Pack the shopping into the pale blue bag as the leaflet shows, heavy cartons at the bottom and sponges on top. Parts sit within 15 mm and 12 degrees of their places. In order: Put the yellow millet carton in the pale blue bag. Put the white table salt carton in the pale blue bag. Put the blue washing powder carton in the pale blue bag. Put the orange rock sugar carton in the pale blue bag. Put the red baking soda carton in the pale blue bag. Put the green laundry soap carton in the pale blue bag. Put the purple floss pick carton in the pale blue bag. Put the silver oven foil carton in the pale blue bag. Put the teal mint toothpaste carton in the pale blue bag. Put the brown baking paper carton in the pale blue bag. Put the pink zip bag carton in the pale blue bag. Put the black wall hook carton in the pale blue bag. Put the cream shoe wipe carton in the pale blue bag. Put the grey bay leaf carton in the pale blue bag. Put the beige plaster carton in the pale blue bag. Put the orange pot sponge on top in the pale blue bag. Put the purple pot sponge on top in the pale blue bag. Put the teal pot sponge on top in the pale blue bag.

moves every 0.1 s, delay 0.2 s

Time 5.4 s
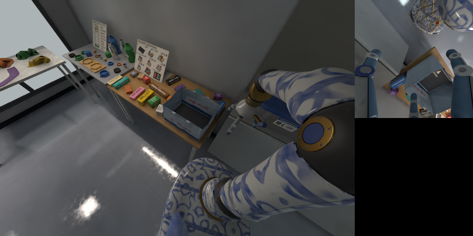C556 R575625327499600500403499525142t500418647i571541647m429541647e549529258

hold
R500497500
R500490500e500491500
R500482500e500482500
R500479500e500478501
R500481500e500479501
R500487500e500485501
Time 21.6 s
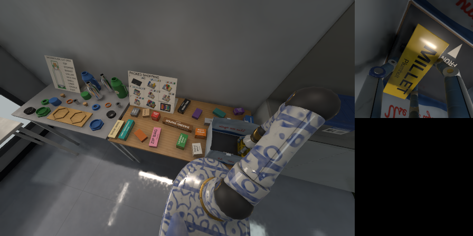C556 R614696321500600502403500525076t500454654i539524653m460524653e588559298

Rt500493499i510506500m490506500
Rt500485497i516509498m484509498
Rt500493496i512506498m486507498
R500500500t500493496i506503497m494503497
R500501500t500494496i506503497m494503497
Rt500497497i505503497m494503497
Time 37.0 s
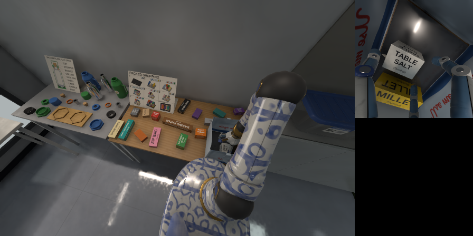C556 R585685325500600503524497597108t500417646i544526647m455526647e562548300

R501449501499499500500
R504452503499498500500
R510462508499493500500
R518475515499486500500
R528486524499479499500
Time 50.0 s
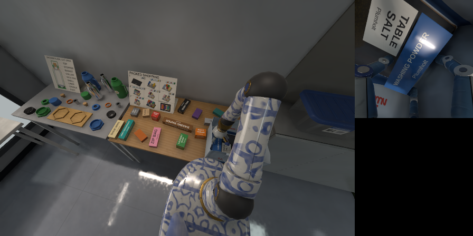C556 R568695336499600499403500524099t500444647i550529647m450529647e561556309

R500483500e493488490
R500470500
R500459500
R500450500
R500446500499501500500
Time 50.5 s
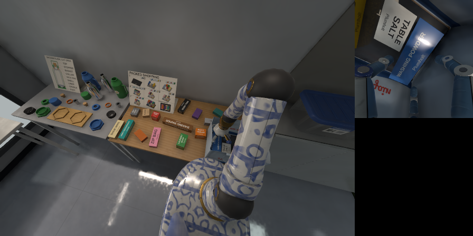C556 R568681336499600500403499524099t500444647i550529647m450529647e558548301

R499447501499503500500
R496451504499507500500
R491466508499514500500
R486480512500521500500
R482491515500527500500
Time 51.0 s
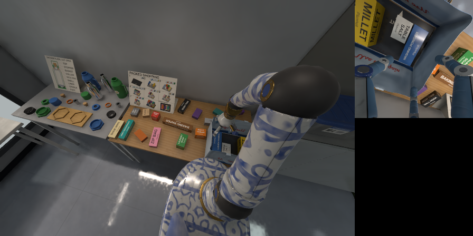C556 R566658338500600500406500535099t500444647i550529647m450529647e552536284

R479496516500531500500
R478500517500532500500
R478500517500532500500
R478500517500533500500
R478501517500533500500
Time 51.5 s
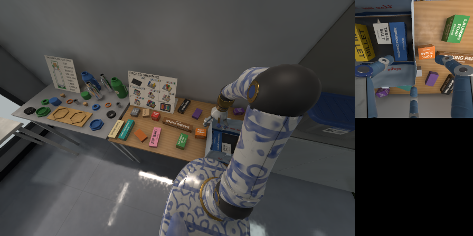C556 R555656346500600500439500579099t500444647i550529647m450529647e545538287

R478503517501532500500e481508511
R478505517501532500500
R480509515501529500500
R484516513501525500500
R489530509501517500500
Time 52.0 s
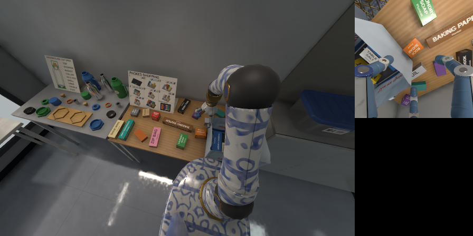C556 R543658355500600500494500600099t500444647i550529647m450529647e536542294

R494543505500510500500
R498548502500504500500
R500545500
R500534499
R500522499
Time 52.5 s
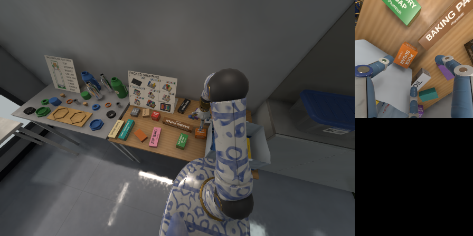C556 R540681358500600499512501599099t500444647i550529647m450529647e532553307

R500511499
hold
hold
hold
Rt500490500i484491500m517490500
Ri486492501m515492501
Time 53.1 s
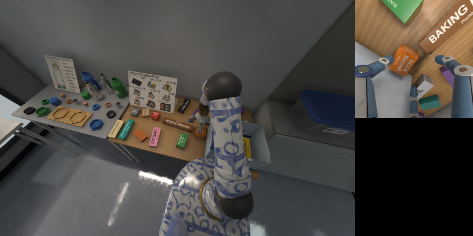C556 R540685358500600500511500599099t500444647i550529647m450529647e532557310

Rt500490500i487492501m514492501
Rt500492500i489493501m512493500
Rt500493500i488493500m512493499
Rt500493500i488493500m513493499
Rt500493500i488493499m510494499
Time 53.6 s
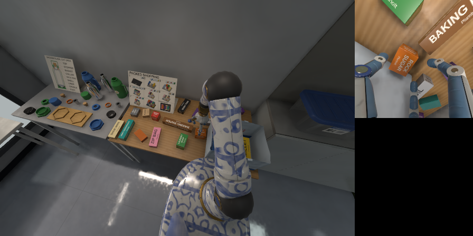C556 R540685357500600500511500599078t500430647i532518648m470517648e532557310

Rt500495499
hold
hold
hold
hold
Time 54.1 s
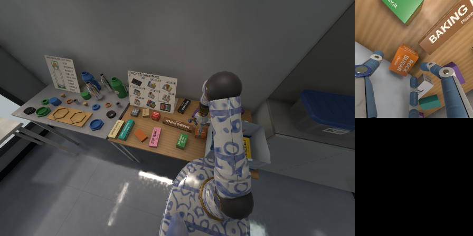C556 R540685357500600500511500599066t500423646i520511647m480512647e532557310

R505501500501501500500t500498500
R510502501
R512503501501502500500
R511504501
R506509500
R502515500
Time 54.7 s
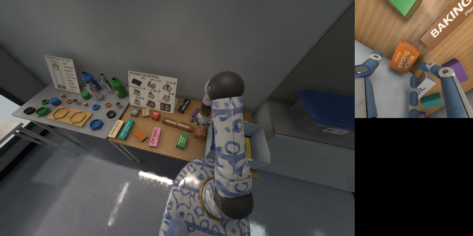C556 R545687358500600501514499599068t500421646i520511647m480512647e535557311

R501522500
R500526500
R500520498
R499509497
R500502497
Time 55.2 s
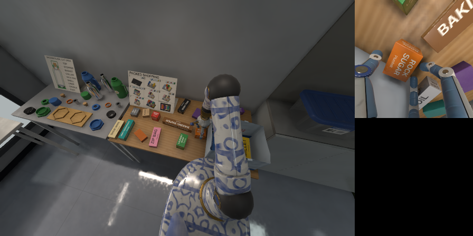C556 R545698357500600501514499599068t500421646i520511647m480512647e536564317

hold
hold
hold
Rt500514503i495497501m505497501
Rt500521505
R500500500t500522504i494497500m505497501
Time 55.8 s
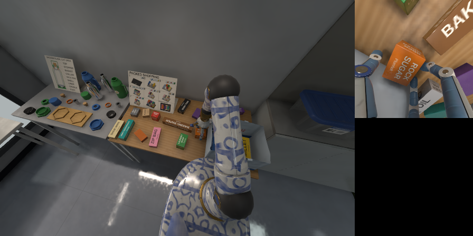C556 R545698357500600501514499599061t500427648i518510648m481511647e536564317

Rt500521502i492496498m506497500
Rt500522500i492495498m506497500
Rt500522500m505496500
Rt500522499m505492499
Rt500523499m505491498
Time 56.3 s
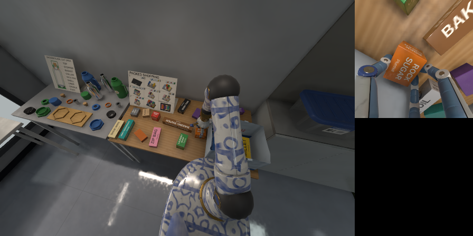C556 R545698357500600501514499599047t500443650i514512649m485512650e536564317

Rt500523498
Ri495490497
hold
hold
R500494501
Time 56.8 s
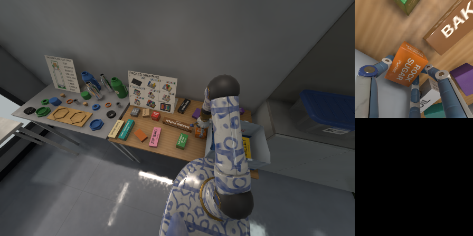C556 R545698357500600501514499599047t500445650i514514649m485514651e536564317

R500485501
R500472500
R500460499
R500451500
R501448500
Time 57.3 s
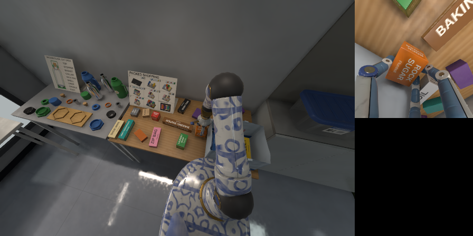C556 R545684357500600502514498599048t500446650i514515650m485515651e536557311

R500447500
R500446500
R501446500
R502448499500498500500
R508458497499493500500e504486478
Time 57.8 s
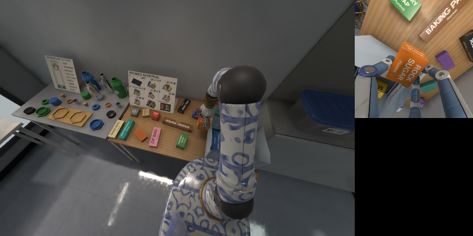C556 R545656357500600502513498599048t500446650i514515650m485515651e536543295

R513471494499486500500
R520484491499479500500
R527492488499473500500
R530496487500470499500
R530499487500469499500
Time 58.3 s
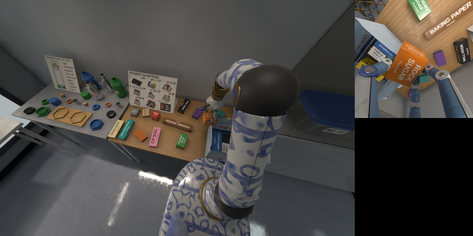C556 R555645352499600501478498597048t500446650i514515650m485515651e541537286

R531502485499468500500
R530505486499469500500
R530510486500469500500
R530517486500469500500
R529527486499470500500
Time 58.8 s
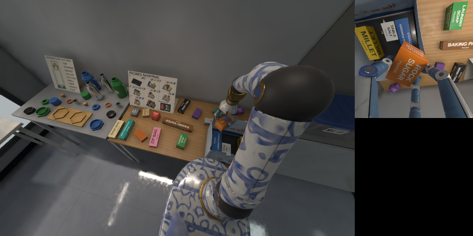C556 R570647346499600502431498573048t500446650i514515650m485515651e549536283

R527535488499472500500
R523541489500475500500
R520542490500479500500
R514535493500486499500
R508526496500491499500
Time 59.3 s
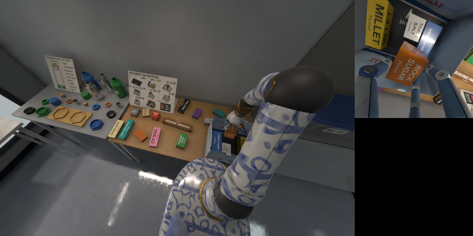C556 R583667340497600501405497532048t500446650i514515650m485515651e561542292

R503516498
R502509499501498500500
R501505499
R501502499500499500500
R500500500
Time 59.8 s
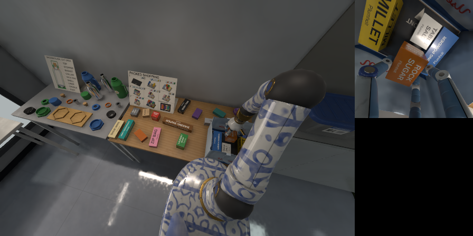C556 R586676339497600501403497523048t500446650i514515650m485515651e565546297

hold
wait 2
R501501501501501500500
R502503502502501501500e503503503
R502506502502501502500e505504504
R501509502
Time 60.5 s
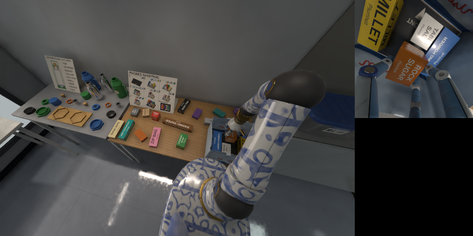C556 R586676339497600502403497524048t500446650i514515650m485515651e566547298

R502516500
R503523499
R504525499
R503524499
R502520499
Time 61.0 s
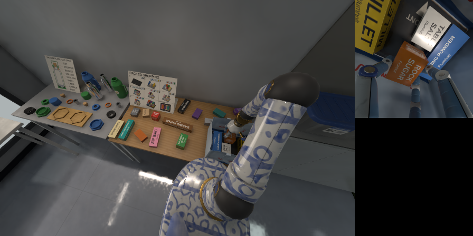C556 R588687340495600503403495524048t500446650i514515650m485515651e571553303

R501516499
R500510499
R500506500
hold
hold
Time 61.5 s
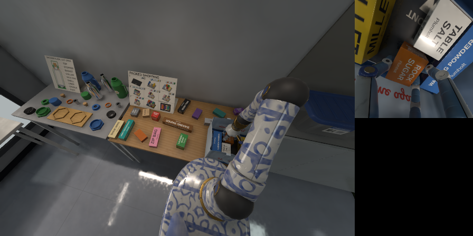C556 R588695339496600503403495524048t500446650i514515650m485515651e574559307

hold
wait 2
Rt500482497i507504500m497502500
Ri506502499m495502500
Rt500482497m494502500
R500500499t500482495i505502500m496501499
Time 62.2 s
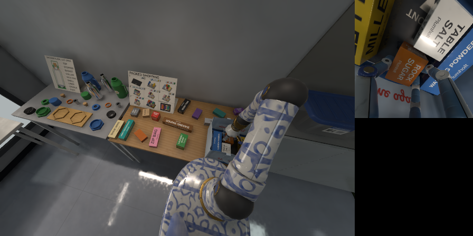C556 R588695340496600503403495524057t500436649i517516649m483515651e574559307

Rt500492498i504499499m496500499
Rt500500499i504498499m495499499
Rt500507501i503498498m496499498
Rt500508501
Ri502499499m499499498
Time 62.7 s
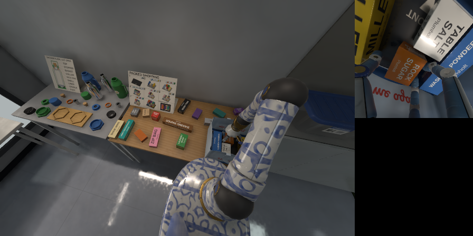C556 R588695339496600503403495524070t500427646i523515647m476515649e574559307

R500500500m501498498
hold
hold
R501497500501500506500m501499499
R502493500502500511500m502498499
R504491500502500513500m501499499
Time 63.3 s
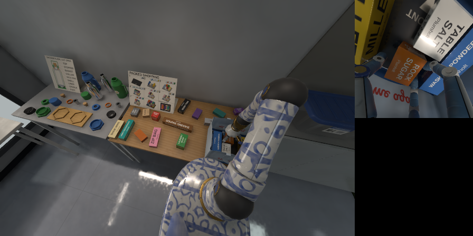C556 R589694339490599504403490524067t500430646i525514647m477513647e577559306

R502491501502501512500m500499500
R497495502501501508500
R492498502
R487499504t500501500m500501500
R486499504
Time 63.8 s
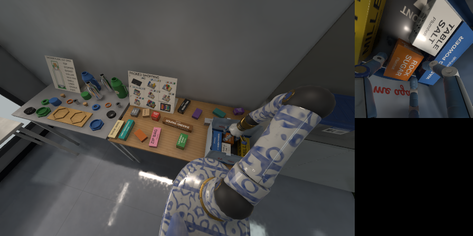C556 R586692340477597506406476524067t500430646i525514647m477513647e586560300

R488500503t500500501
R492500502t500498501
Rm499500501
Rt500497500i500502500m498501501
Rm497501501
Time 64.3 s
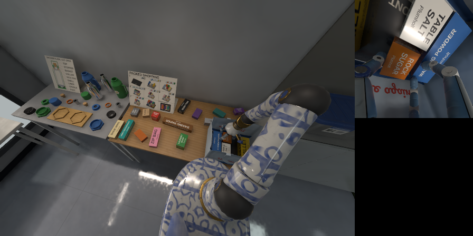C556 R582691342477597506406476524068t500427647i524514647m478513646e584559301

Rt500501500i500501500m496502502
Rt500505500i500499500m495502502
R501499500m495503502
R502496500t500504500m495503502
R502491500m496502501
R501484499t500499499m501500499e491489494
R500473499t500496499m503498498
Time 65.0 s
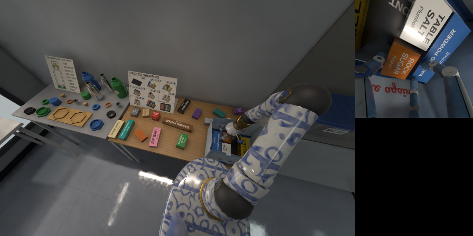C556 R583689341477597506406476524070t500431647i524514647m473515648e584558300

R500463500t500498499m504498498
R498456502500501500500t500502500
R494456504499503500500t500504501
R486461510497509499500
R477468517496514499500
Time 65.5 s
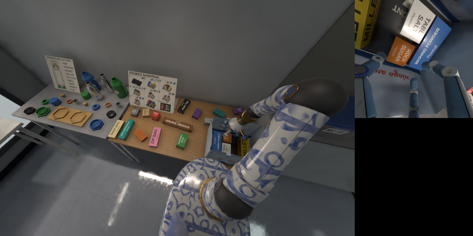C556 R582670342478597506406477526067t500431646i524514647m476514646e574546291

R468475523495519499500
R462480526494524498500
R459484529494526498500
R457489530495527498500
R457494530495527497500
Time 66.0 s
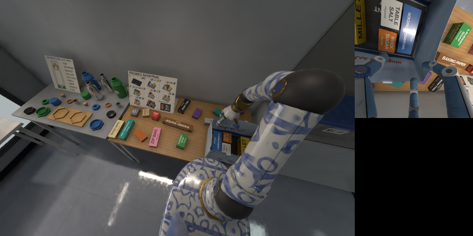C556 R564657354483598504422484561066t500432647i524514647m477514646e559542292

R456498530495528497500
R458507529496527497500
R460517527497525497500
R462524526498524497500
R464527526499524498500e468526525
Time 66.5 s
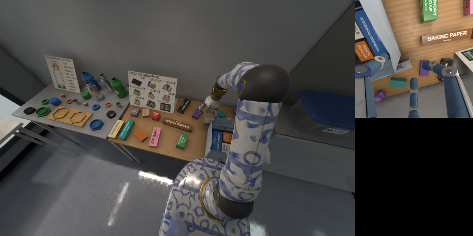C556 R544657367490599502456494590066t500432647i524514647m477514646e543548303

R464529525499524498500e467529524
R464529525499523497500
R464529525499523497500
R465529524500523497500
R467527523500521498500
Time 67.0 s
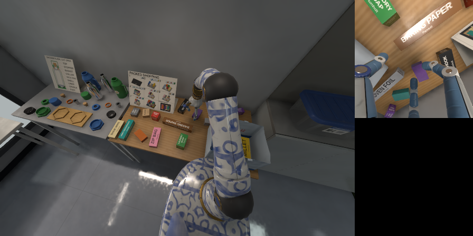C556 R524672381496600500498500600066t500432647i524514647m477514646e526565315

R472524520500519498500
R479518515501514498500
R487512510501509499500
R495505505501505500500
R499502502
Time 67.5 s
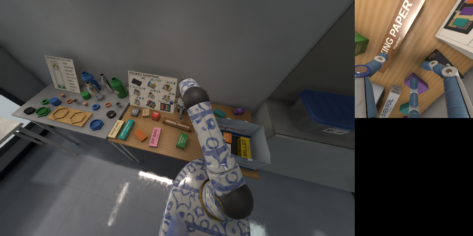C556 R508685391500600499532501595066t500432647i524514647m477514646e516582321

hold
hold
B500501500
B500504500
B499511500
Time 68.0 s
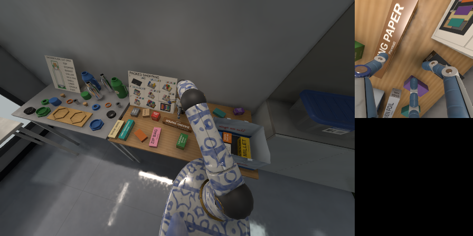C556 R508685392500600500533500594066t500432647i524514647m477514646e515582321

B497519500
B496526500
B495532500
B494537500
B494541500
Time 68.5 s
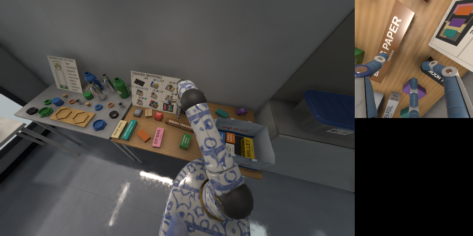C556 R508685392500600500533500594066t500432647i524514647m477514646e515582321

B494544501
B493544501
B493544500
B494542500
B495538500
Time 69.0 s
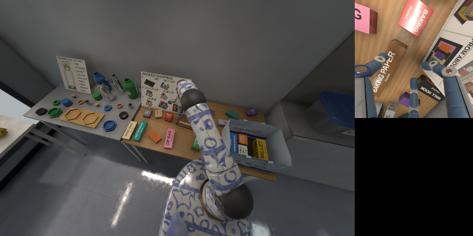C556 R508685392500600500533500594066t500432647i524514647m477514646e516582322

B495532500
B496526500
B497519500
B498511500
hold
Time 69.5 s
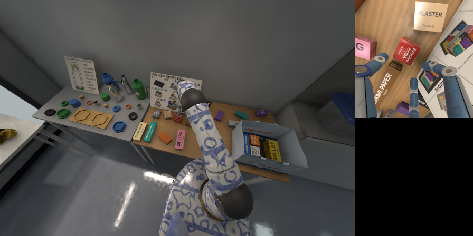C556 R508685392500600500533500594066t500432647i524514647m477514646e515582322

hold
hold
hold
hold
hold
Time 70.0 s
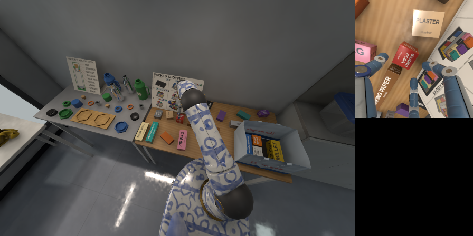C556 R508685392500600500533500594066t500432647i524514647m477514646e516582321

Rt500495500i495497500m504498500
hold
hold
hold
hold
hold
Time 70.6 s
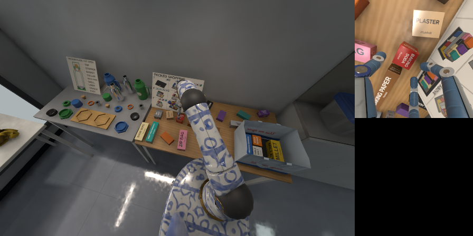C556 R508685392500600500533500594063t500427647i519511647m480512646e516582321

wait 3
R501503500t500499500
R502506500501501500500
R501510500
R501515500
R501522500
R500526499
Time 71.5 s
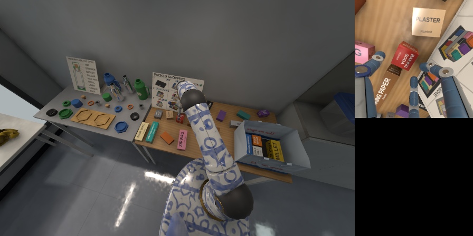C556 R508689392500600501534499594063t500426647i519511647m480512646e516584322

R499519498
R499510497
hold
hold
hold
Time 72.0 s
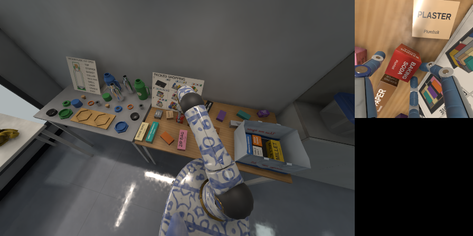C556 R508698391500600501534499594063t500426647i519511647m480512646e515589324

Rt500517502i495497501m505497501
Rt500521503
Rt500519503i495497501m506496500
Rt500514502i493496499m507495498
Rt500514501i493495498m508494497
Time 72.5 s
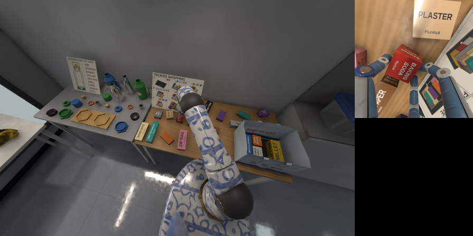C556 R508698391500600501534499594047t500442649i516510648m484510647e515589324

R500500500t500515501i492494497
Ri494493498
Ri495493498m505493498
Ri496493498m504493498
Rm503493498
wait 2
R500494500
R501485499
R505475496501503500500
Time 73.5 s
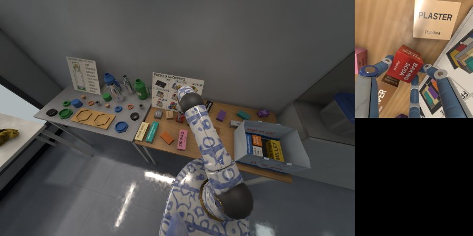C556 R508697391500600501534499594043t500445651i513510649m486510648e515588323

R512468492500507500500
R521465486500513500500
R530466481500519500500
R536471476499523500500
R540476473499526500500
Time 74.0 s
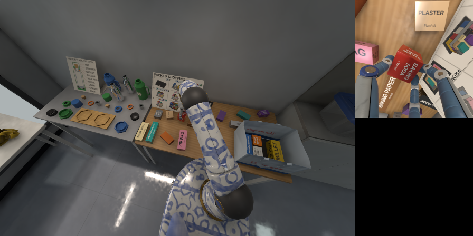C556 R515683386500600502547498588044t500445651i513510649m486511648e518572317

R542480472499527500500
R543481471499527500500
R544481471499527500500
R543481471499527500500e510480484
R543480472499528500500e509482484
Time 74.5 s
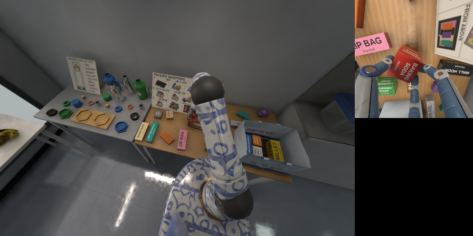C556 R537672372500600502582499557043t500445651i513510649m486511648e525557308

R542481472499527500500e510483485
R543481471499527500500
R543481472499527500500
R542481472499527500500
R543481471499527500500
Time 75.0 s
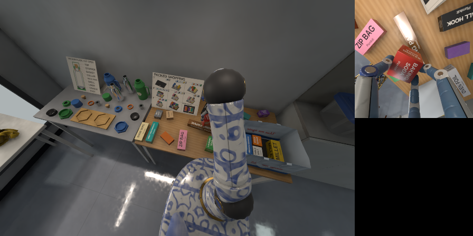C556 R559662357500600501599500510043t500445651i513510649m486511648e531547300

R543481472499526500500
R543481472499527500500
R543481472499527499500
R542482472499527499500
R543483471499527500500
